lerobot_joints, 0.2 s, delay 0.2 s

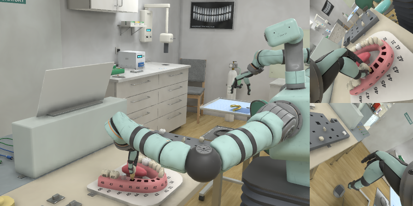R joints 76 136 -55 137 125 -59 39, 350 -368 246, -1 -1 -100, 99 11 -1, 48, tips 13 -2 104, 13 80 105, 5 37 62. L joints 34 76 -16 89 139 -95 -32, 478 387 86, 1 0 -100, -30 95 0, 9, tips 13 -25 104, 13 -55 105, 6 -37 53. Torso joints 218. Base. Camera -104 1231 556, 50 -84 -23, -86 -52 2
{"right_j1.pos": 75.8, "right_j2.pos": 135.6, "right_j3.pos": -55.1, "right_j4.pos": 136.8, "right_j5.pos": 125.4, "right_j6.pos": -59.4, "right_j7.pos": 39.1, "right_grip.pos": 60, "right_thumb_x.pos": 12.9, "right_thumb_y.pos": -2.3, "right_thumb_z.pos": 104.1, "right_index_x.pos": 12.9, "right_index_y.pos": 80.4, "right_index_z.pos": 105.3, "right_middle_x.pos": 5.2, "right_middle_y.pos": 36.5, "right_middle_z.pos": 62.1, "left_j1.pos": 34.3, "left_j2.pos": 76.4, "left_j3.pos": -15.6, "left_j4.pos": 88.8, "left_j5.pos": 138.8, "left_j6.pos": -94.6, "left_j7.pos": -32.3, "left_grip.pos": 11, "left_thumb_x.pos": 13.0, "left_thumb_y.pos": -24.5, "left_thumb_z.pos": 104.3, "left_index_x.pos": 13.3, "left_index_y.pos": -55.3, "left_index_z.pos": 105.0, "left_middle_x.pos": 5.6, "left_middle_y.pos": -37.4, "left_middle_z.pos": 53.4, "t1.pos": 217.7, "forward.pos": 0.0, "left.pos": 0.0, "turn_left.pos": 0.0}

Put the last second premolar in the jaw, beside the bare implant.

{"right_j1.pos": 75.8, "right_j2.pos": 135.6, "right_j3.pos": -55.1, "right_j4.pos": 136.9, "right_j5.pos": 125.3, "right_j6.pos": -59.3, "right_j7.pos": 39.1, "right_grip.pos": 60, "right_thumb_x.pos": 12.9, "right_thumb_y.pos": -2.2, "right_thumb_z.pos": 104.2, "right_index_x.pos": 13.0, "right_index_y.pos": 80.5, "right_index_z.pos": 105.3, "right_middle_x.pos": 4.8, "right_middle_y.pos": 36.7, "right_middle_z.pos": 61.6, "left_j1.pos": 31.0, "left_j2.pos": 73.5, "left_j3.pos": -13.6, "left_j4.pos": 89.4, "left_j5.pos": 134.3, "left_j6.pos": -92.6, "left_j7.pos": -34.6, "left_grip.pos": 0, "left_thumb_x.pos": 14.0, "left_thumb_y.pos": -37.8, "left_thumb_z.pos": 100.6, "left_index_x.pos": 15.1, "left_index_y.pos": -41.6, "left_index_z.pos": 100.9, "left_middle_x.pos": 5.6, "left_middle_y.pos": -37.5, "left_middle_z.pos": 53.4, "t1.pos": 218.2, "forward.pos": 0.0, "left.pos": -0.1, "turn_left.pos": 0.0}
